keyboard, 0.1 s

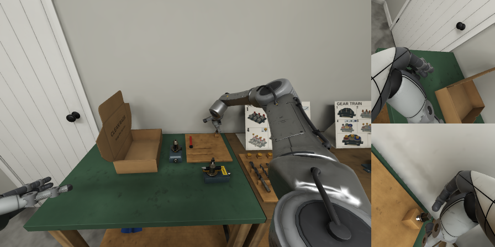R 221 498 813, 34 94 3, -10 0 100, 12, tips 16 31 122, 18 71 124, 7 47 80, -11 44 72. L -340 314 237, 46 29 84, 86 -37 -34, 104, tips 9 10 133, 25 -112 135, 6 -113 135, -11 -113 131. Base. Camera 572, 0 49 87, 100 0 0

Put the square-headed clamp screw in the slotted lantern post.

R> f4 x1
